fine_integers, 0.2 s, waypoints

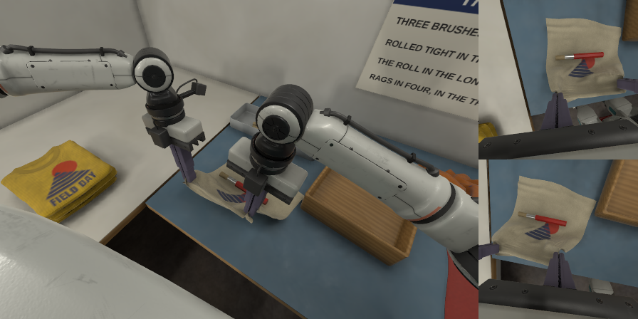R 368 110 99, -3 12 -99, -15 -98 -12, 2. L 386 287 98, -6 -12 -99, -14 -98 12, 2. Base. Head 25 48. Camera 141 33 523, 61 28 -74, 42 -91 0
36761,10978,9857,-30103,2218,603,218,38560,28674,9847,30113,-2137,-842,214,0,0,0,4384,8378

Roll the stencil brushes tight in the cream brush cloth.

35767,11262,8955,-30026,2233,960,350,37343,28964,8946,30170,-2116,-1203,381,0,7,4,4407,8371
